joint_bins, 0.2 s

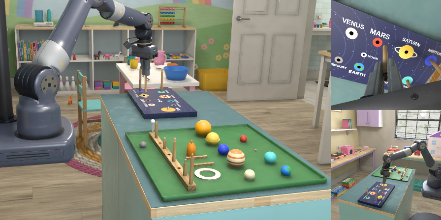R joints -40 45 59 -1 70 3, 505 373 146, 8 6 -99, -61 80 -1, 9. Torso joints 447. Base. Camera 104 -1400 523, 26 92 -29, 97 -26 3

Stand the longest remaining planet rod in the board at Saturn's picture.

121 144 104 129 137 116 0 128 128 128 128
